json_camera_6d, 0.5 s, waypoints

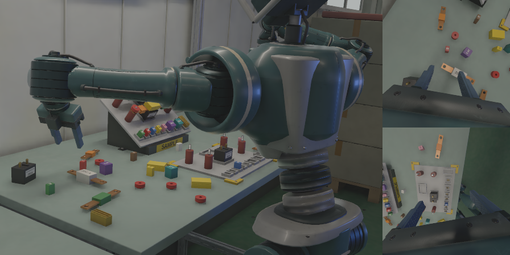R 238 -137 1544, -7 97 24, 96 13 -25, 110. L -341 38 1299, 7 77 63, 95 15 -28, 58. Base. Camera 480, 7 -97 -24
{"right": {"position": [0.238, -0.137, 1.544], "rotation": [0.272, -0.217, 0.938, 0.960, 0.128, -0.248], "gripper": 0.110}, "left": {"position": [-0.341, 0.038, 1.299], "rotation": [0.313, -0.621, 0.719, 0.947, 0.149, -0.284], "gripper": 0.058}, "base": [0.000, 0.000, 0.000]}

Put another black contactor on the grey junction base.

{"right": {"position": [0.238, -0.137, 1.544], "rotation": [0.273, -0.217, 0.937, 0.960, 0.130, -0.249], "gripper": 0.110}, "left": {"position": [-0.457, 0.056, 1.242], "rotation": [0.247, -0.668, 0.702, 0.967, 0.119, -0.227], "gripper": 0.058}, "base": [0.000, 0.000, 0.000]}
